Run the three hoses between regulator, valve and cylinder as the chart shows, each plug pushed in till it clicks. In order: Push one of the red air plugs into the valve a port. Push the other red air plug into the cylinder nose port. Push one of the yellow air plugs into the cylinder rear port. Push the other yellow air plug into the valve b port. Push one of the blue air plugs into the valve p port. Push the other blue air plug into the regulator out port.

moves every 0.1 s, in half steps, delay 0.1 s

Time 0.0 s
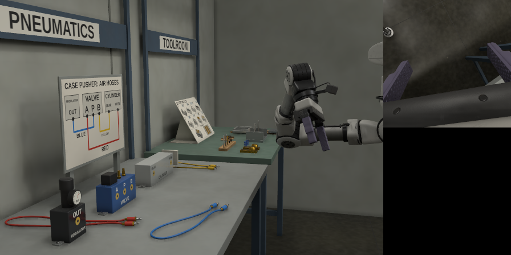C508 R591558542516587453447468422110e590564639

hold
B503501498
B509504494
B519508488
B529512481
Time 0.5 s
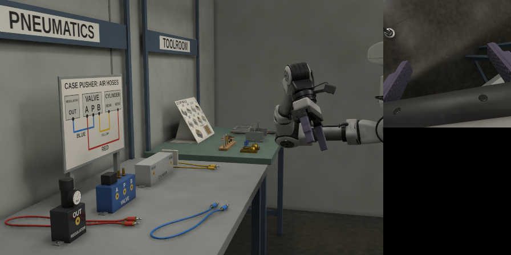C508 R587558542515587453446467423110e588564639

B538515475
B546518469
B553520465
B558522461
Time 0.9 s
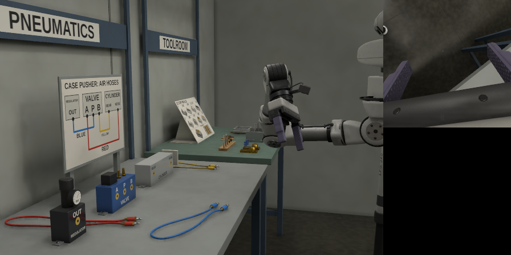C508 R565558545511587451439467428110e574564642

B562524459
B566525457
B568525455
B568525455
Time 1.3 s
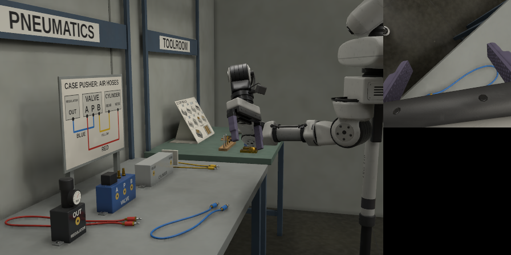C508 R533558552505587451431468435110e554564647

B565525456
B562524459
B558522461
B553520465
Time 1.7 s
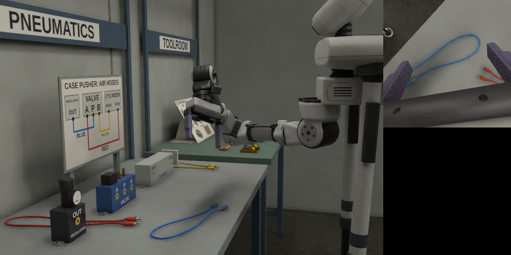C508 R503558564499587450424468444110e535564655

B546518470
B537515475
B528511481
B519508487
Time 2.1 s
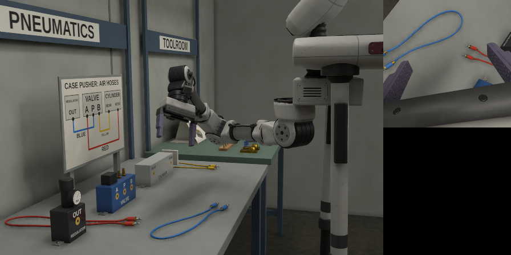C508 R484558573496587450419468450110e524564661

B510504493
hold
hold
hold
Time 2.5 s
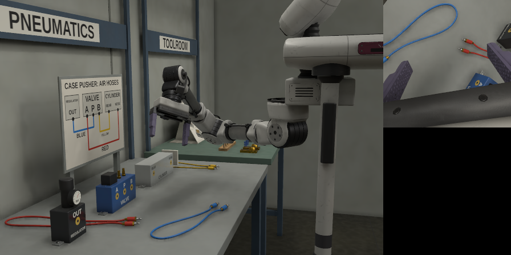C508 R482558574495587450419467451110e522564663

hold
hold
hold
R494504495500496497460
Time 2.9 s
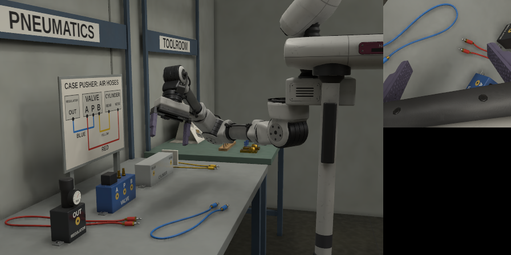C508 R482558574495587450419467451110e522564663

R485512490501490496460
R474522481501480493460e482486487
R464528474501472490500e474480481
R458532472502468489500
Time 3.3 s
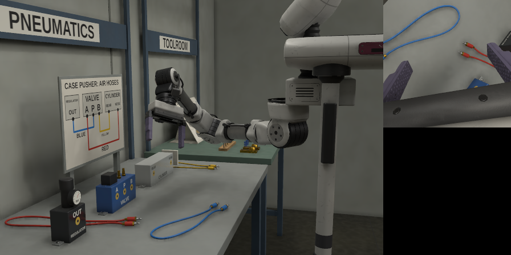C508 R477562571506587451424472441097e518562659

R455536469502466489460e456484457
R454540468502466489460e457476455
R454538468505466488460e457464452
R455540469505466488500e455458445
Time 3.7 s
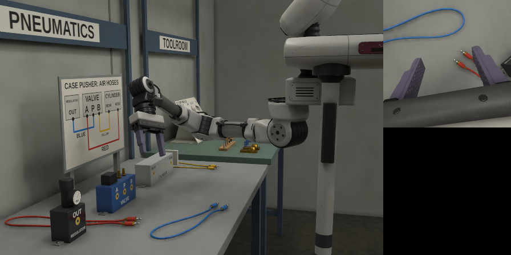C508 R468570565525586456439479424059e509557650

R454542471505466488500
R453544472506466490500
R451554471506466490500
R451554471509466489500
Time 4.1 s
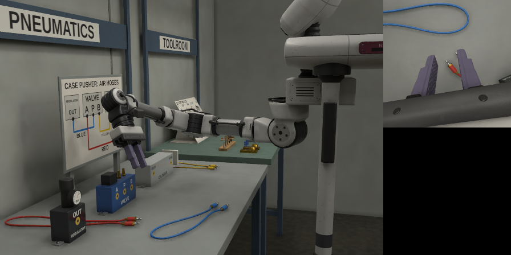C508 R458579559542585468458487410030e499554634

R451556471509464489500
R450556473511464491500
R450556473509466492500
R457552476510470495500
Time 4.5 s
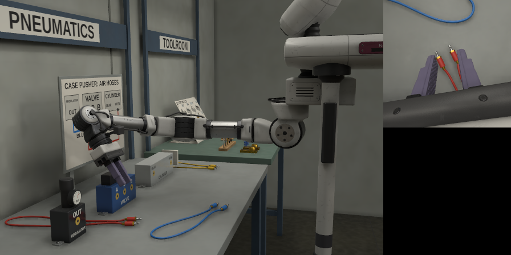C508 R448590553555582485481495402030e490553610

R467548480510474495500e491446384
R480542486508480497500e497456402
R495532493e500478460
R510526498502496501500
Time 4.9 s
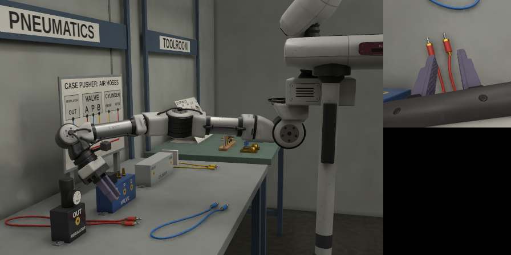C508 R443598550559581497495500400030e489546592

hold
hold
hold
R501502498
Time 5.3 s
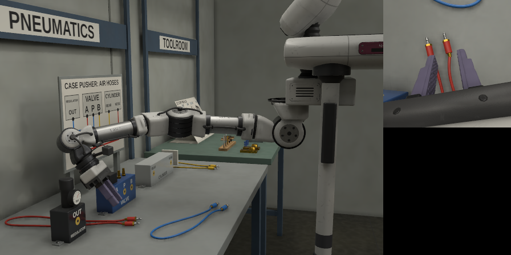C508 R444600550559581497496500400030e489546594

hold
R506508500500498500500
R513518500500496500500
R526534501500494500500
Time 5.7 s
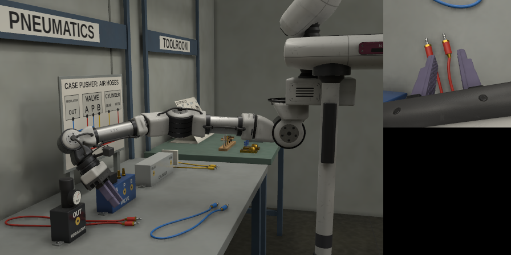C508 R446602550559581498497500400030e489546595

R537546503500492500500
R534546503500492500500
R523538501
R513530500500498500500
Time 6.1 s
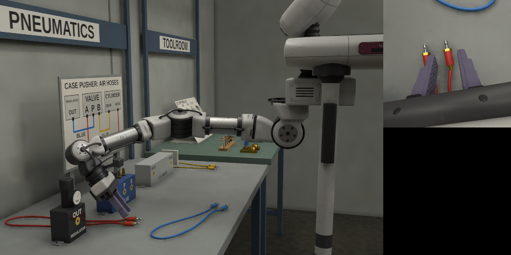C508 R452610550559581501502500400030e489548602

R507528501
R503524500
R501522498
R498514499
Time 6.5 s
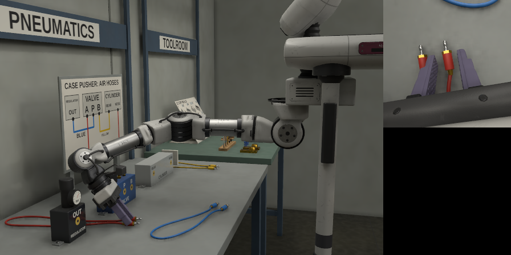C508 R453616550559581501502500400030e489551602

R500506500
hold
R500500500
R500500500500500500470
hold
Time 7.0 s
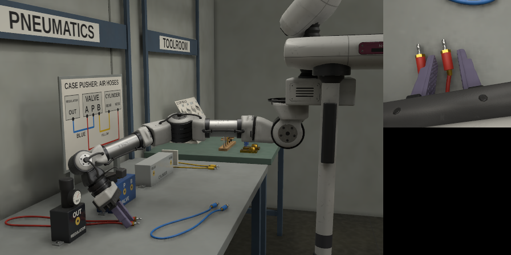C508 R453616550559581502502500400030e489551602

hold
hold
hold
hold
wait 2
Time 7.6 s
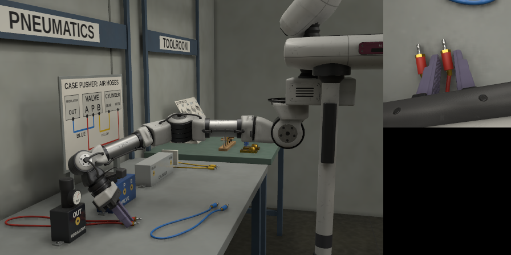C508 R453616550559581501502500400013e489551602

hold
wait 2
R500488500
R500472500
R500456500500502500500
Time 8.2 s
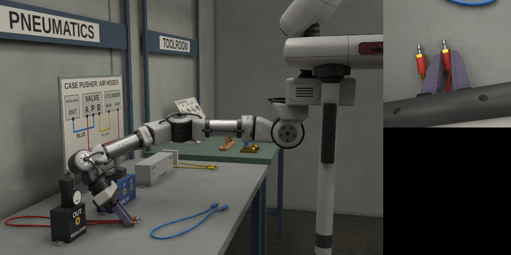C508 R453614550559581501502500400013e489550602

R500448500500508497500
R502452501500518497500
R503464503498528496500e505478531
R505478504500534494500
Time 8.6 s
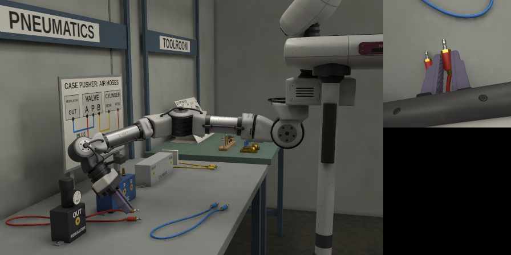C508 R453605550560580494491500400013e490546606

R505486504500538494500
R505490504498538496500
R503488505498540496500
R503488503497540495500
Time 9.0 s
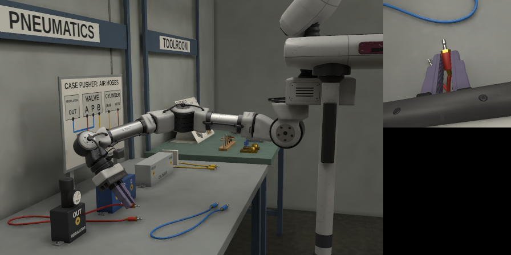C508 R454602551558578478464500407013e492544616

R503488503497540495500
R502490504497540495500
R500488506498540496500e521488552
R502488504495538496500e524484552
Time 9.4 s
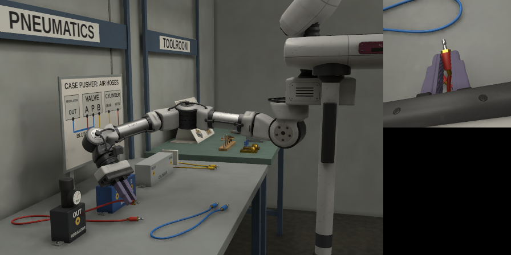C508 R455600552552576460439500421013e496543627

R500488503495538496500
R499490504495540496500
R500490506497540497500
R500488506497540497500
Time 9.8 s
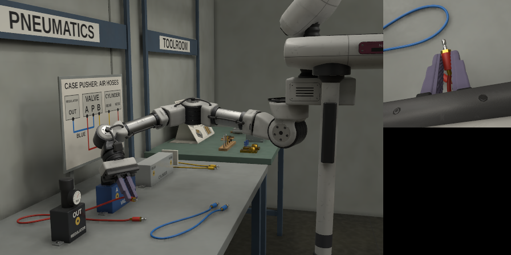C508 R455598553540573445420500440013e502540638

R499486504495538496500
R498488506494538498500
R499490507494540498500
R499488507496540499500e539474541
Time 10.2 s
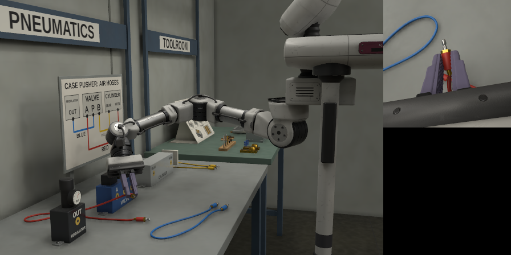C508 R455596554525571434406500465013e509538648

R499488507496540499500
R496490507496538499500
R498490509496538499500
R498490509497540500500
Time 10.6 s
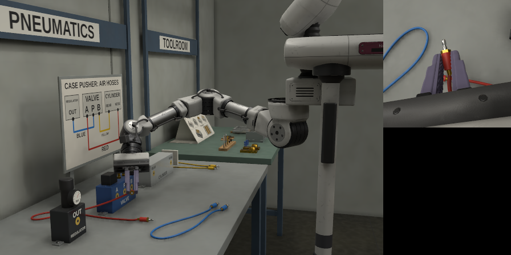C508 R454594555506569428400500492013e517532655

R499492510497540500500
R498492511498540499500
R497494513501540498500
R498494511503538500500e530446499
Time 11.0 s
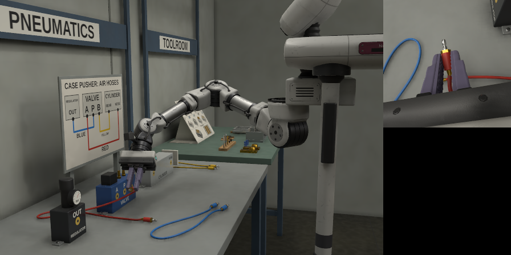C508 R453592558485568429402500521013e524522658

R498496511503538500500e527452497
R498496511501540498500e524442484
R500496513504540498500e523422467
R501498511504536498500e518438470
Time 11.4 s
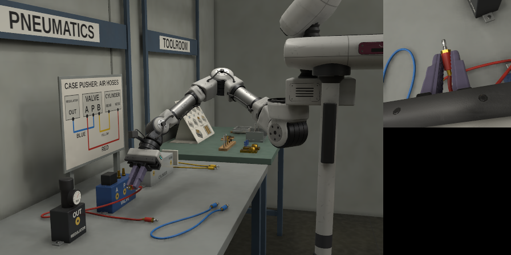C508 R453591560466570437412500548013e529510655

R502498510503530497500e513470490
R501500511501530496500e509492502
R500498513504532495500e507496504
R500496513504536495500e506502505
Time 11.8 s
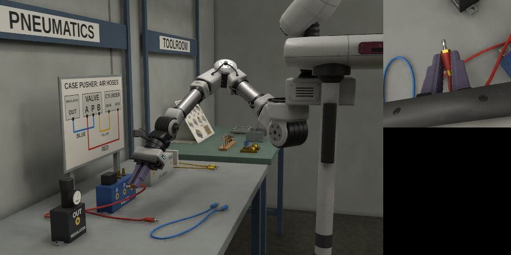C508 R453591563455572448425500566013e531506654

R500496513504538495500e500522516
R500496516503540497500e494546529
R498496517503540497500e487562531
R498496517503540497500e482566527
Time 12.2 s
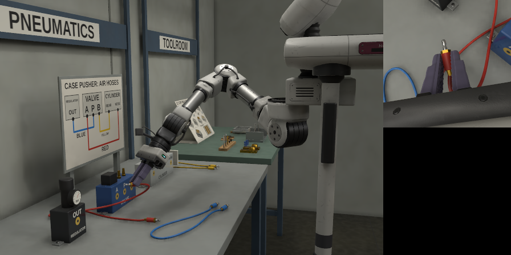C508 R453590566444574463445500584013e531514658

R500496516501540496500e477564517
R503498515501540496500e474558509
R503498518502540494500e472534492
R503498518502540494500e472522487
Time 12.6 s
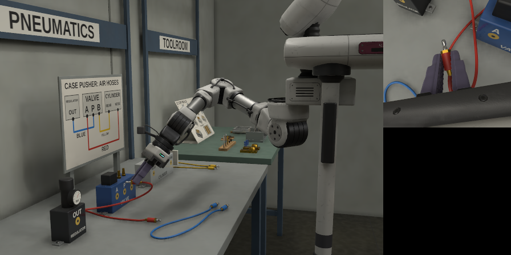C508 R454590569438576481471501596013e526525660

R504498517502540494500e471524485
R505498515501540496500e470516480
R505498515501540496500
R505498515501540493500
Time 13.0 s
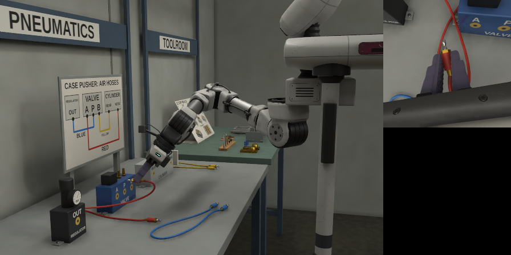C508 R455589572438578499499500600013e520528657

R503500515501538493500
R497504516500534494500
R487514515500526497500
R474522515500518497500
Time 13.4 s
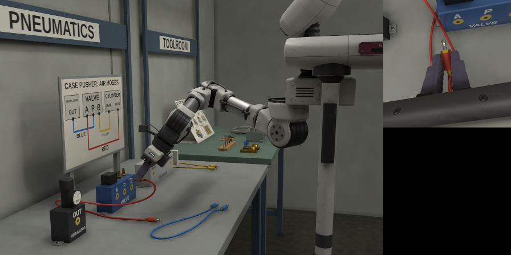C508 R454590576442581514523500597013e516527652

R468526512
R470524511
R482514506
R493506502500500500500
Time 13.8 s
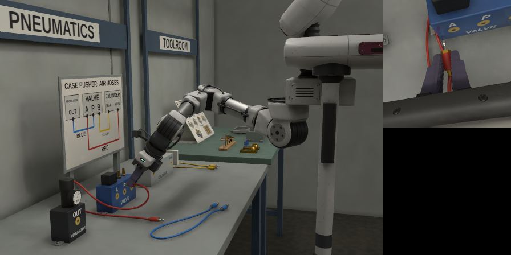C508 R449595578444581516527500596013e514530651

hold
R500500500
hold
hold
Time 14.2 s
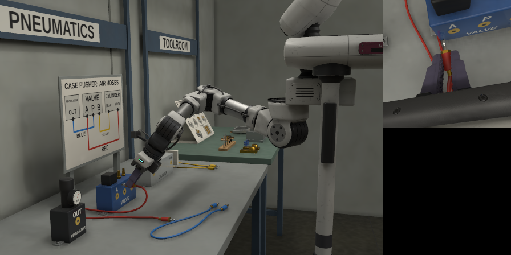C508 R448595578444581516527500596013e514530651

hold
R501498498
hold
hold
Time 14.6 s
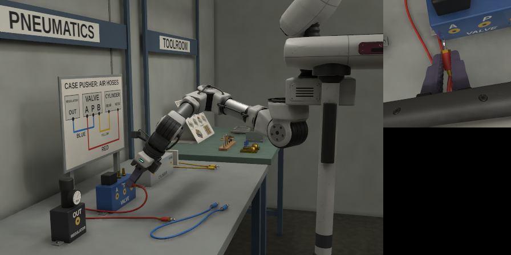C508 R449594578444581516527500596013e514530651

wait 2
R499510504
R498520509
R495528512
R494530513
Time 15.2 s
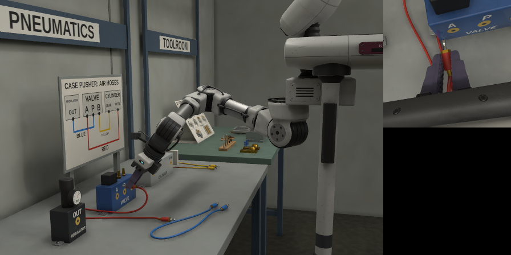C508 R448597579444581516527500596013e514531651

R495532515
R497530513
R495528512498502499500
R492526512
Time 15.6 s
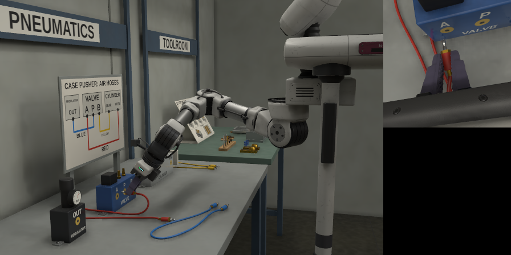C508 R447603581444581516527500596013e514535653

R488518511
R485510508
R482502506
R480500504
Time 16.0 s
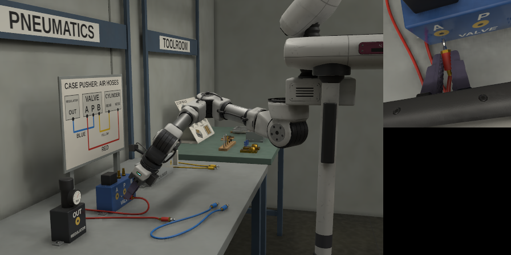C508 R445607584444582516528500596013e514537653

R483500504
R486500504
hold
hold
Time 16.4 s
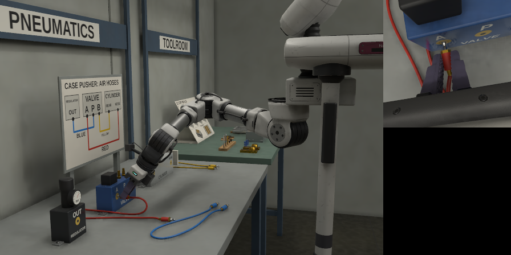C508 R442606584444582516528500596013e513537653

hold
R492502503
R486502504e497496495
R482502506
